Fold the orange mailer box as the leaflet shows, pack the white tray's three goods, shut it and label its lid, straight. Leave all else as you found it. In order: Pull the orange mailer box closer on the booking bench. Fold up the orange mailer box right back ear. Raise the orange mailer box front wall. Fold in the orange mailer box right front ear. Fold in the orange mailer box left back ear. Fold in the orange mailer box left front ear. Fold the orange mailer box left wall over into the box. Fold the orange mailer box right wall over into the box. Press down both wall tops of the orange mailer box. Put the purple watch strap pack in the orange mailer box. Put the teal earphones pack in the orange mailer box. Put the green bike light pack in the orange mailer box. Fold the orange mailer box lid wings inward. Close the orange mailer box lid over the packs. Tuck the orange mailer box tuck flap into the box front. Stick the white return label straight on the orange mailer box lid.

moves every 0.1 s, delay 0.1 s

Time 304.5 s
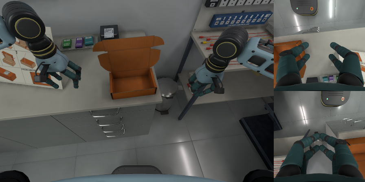C556 R564613328500600500400500499000t519495630i519508631m481507631r481494630e620559278 L439598327500600500400500499054t519535631i519465631m481465631r481535631e384544272 E500556

B489529442
L499500498 B488531437
B487533433
B486535428
B486537424
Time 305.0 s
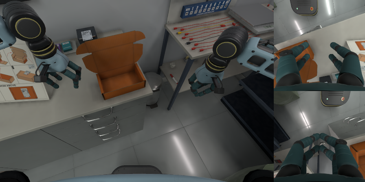C556 R564613328500600500400500499000t519495630i519508631m481507631r481494630e620559279 L439598327500600500400500499054t519535631i519465631m481465631r481535631e385544271 E500556

B485539421
B485541419
B485542417
B484542415
B484542414
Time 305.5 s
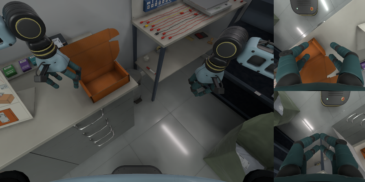C556 R564613328500600500400500499000t519495630i519508631m481507631r481494630e620559280 L439598327500600500400500499054t519535631i519465631m481465631r481535631e385544271 E500556

B484543413
B484543413
B484543414
B485542416
B485541417
